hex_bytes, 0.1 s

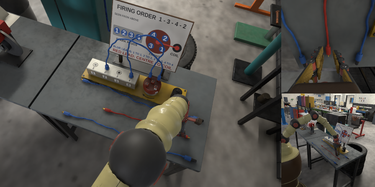R 276 921 278, 29 95 -10, 32 0 95, 28. Base. Camera 993, 6 88 47, 100 -7 0

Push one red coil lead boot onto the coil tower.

808800842800800800CA7800800800
